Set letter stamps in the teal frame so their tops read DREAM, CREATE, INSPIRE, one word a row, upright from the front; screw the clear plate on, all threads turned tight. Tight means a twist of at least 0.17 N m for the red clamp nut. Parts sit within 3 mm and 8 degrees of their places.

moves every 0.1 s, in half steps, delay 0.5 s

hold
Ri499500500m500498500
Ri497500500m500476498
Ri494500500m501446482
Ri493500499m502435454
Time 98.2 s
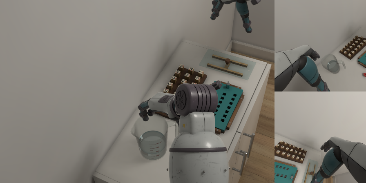C548 R568730531500600500423500564119t521486652i530630654m506630655e681710577 L506738424501600500577499436119t522514652i530370654m506370654e529747311

Rm502454449
Rm502481465
hold
Rm500499492
Ri499499500
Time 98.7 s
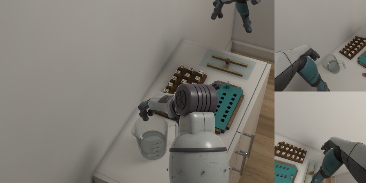C548 R568730531500600500423500564108t521486652i527630653m506600650e681710577 L506738424501600500577499436119t522514652i530370654m506370654e529747311

R496506500t500503501i500496501
R491514499t500507501i500494500 L498500496
R482526499t500510501i500493499 L495498492
R473538498t500510501i500493499 L496498488
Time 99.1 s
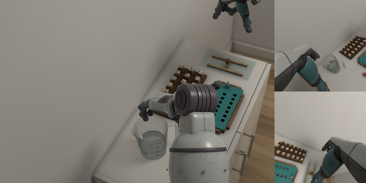C548 R568730531500600500423500564083t521486652i522626654m508554598e681710577 L506738424501600500577499436119t522514652i530370654m506370654e529747311

R469546498502496501500t500510500i500492499 L493496484
R466548498t500510500i500491500 L489496479
R468546499501494503500t500510500i500490500e486518501 L489494475
R469546498501494503500t500510500i500490500 L488496469
